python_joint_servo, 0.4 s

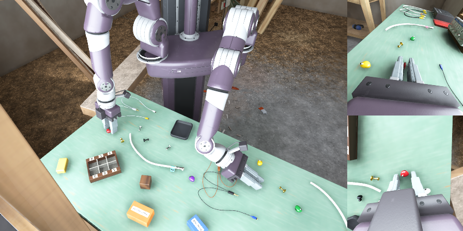R joints 52 6 71 96 27 1 -29, 227 -404 13, 7 -9 -99, -77 -64 0, 33. L joints -34 72 33 40 101 -66 141, 589 75 18, 58 69 -43, 77 -64 0, 16. Torso joints 716. Camera 916 -283 734, -69 15 -71, 21 98 0
right.servo_j([0.914, 0.102, 1.236, 1.681, 0.463, 0.009, -0.504])
right.gripper.move(0.033)
left.servo_j([-0.590, 1.259, 0.569, 0.693, 1.759, -1.155, 2.462])
left.gripper.move(0.016)
torso.move(0.716)

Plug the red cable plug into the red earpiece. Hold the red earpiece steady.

right.servo_j([0.916, 0.103, 1.229, 1.688, 0.462, 0.009, -0.504])
right.gripper.move(0.000)
left.servo_j([-0.586, 1.246, 0.578, 0.703, 1.758, -1.142, 2.465])
left.gripper.move(0.000)
